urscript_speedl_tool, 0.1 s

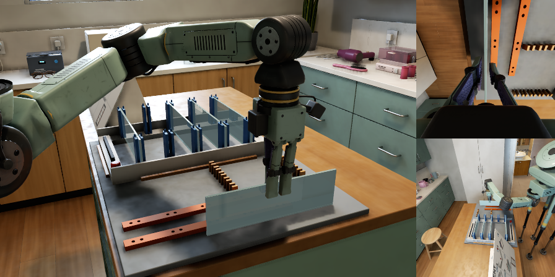R 108 320 584, 0 100 0, -35 0 94, 15. Base. Camera 405, -1 37 93, 100 3 0

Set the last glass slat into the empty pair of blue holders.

speedl(in_tool([0.001, -0.002, 0.039, 0.01, -0.11, 0.00]), a=5)
rq_move(255)
set_base([0.000, 0.000, 0.00])
